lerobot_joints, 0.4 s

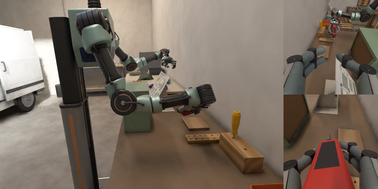R joints 14 14 83 69 -96 -1, 493 -141 146, 0 82 -58, 99 6 8, 36, tips 0 -28 144, 12 23 146, -12 26 146. L joints 29 39 74 106 -106 12, 522 298 341, 0 -93 -38, -100 0 0, 22, tips 0 20 145, 12 -18 147, -12 -19 147. Torso joints 775. Base. Camera 197 -934 458, 8 96 -25, 99 -9 -4
{"right_j1.pos": 14.1, "right_j2.pos": 14.1, "right_j3.pos": 83.0, "right_j4.pos": 69.0, "right_j5.pos": -95.5, "right_j6.pos": -1.0, "right_grip.pos": 28, "right_thumb_x.pos": 0.0, "right_thumb_y.pos": -28.2, "right_thumb_z.pos": 144.4, "right_index_x.pos": 11.5, "right_index_y.pos": 23.2, "right_index_z.pos": 146.1, "right_middle_x.pos": -11.5, "right_middle_y.pos": 26.1, "right_middle_z.pos": 145.8, "left_j1.pos": 29.5, "left_j2.pos": 39.3, "left_j3.pos": 73.9, "left_j4.pos": 106.2, "left_j5.pos": -105.5, "left_j6.pos": 11.6, "left_grip.pos": 17, "left_thumb_x.pos": 0.0, "left_thumb_y.pos": 20.1, "left_thumb_z.pos": 145.3, "left_index_x.pos": 11.5, "left_index_y.pos": -18.4, "left_index_z.pos": 146.6, "left_middle_x.pos": -11.5, "left_middle_y.pos": -18.9, "left_middle_z.pos": 146.8, "t1.pos": 775.3, "forward.pos": 0.0, "left.pos": 0.0, "turn_left.pos": 0.0}

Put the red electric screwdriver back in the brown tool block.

{"right_j1.pos": 16.1, "right_j2.pos": 16.9, "right_j3.pos": 84.5, "right_j4.pos": 66.7, "right_j5.pos": -97.5, "right_j6.pos": 1.4, "right_grip.pos": 17, "right_thumb_x.pos": 0.0, "right_thumb_y.pos": 3.6, "right_thumb_z.pos": 130.6, "right_index_x.pos": 11.5, "right_index_y.pos": -3.2, "right_index_z.pos": 136.0, "right_middle_x.pos": -11.5, "right_middle_y.pos": 3.1, "right_middle_z.pos": 137.8, "left_j1.pos": 29.4, "left_j2.pos": 39.4, "left_j3.pos": 73.9, "left_j4.pos": 106.3, "left_j5.pos": -105.5, "left_j6.pos": 11.6, "left_grip.pos": 18, "left_thumb_x.pos": 0.0, "left_thumb_y.pos": 20.6, "left_thumb_z.pos": 145.5, "left_index_x.pos": 11.5, "left_index_y.pos": -18.5, "left_index_z.pos": 146.9, "left_middle_x.pos": -11.5, "left_middle_y.pos": -18.5, "left_middle_z.pos": 146.7, "t1.pos": 775.4, "forward.pos": -0.1, "left.pos": 0.0, "turn_left.pos": 0.0}
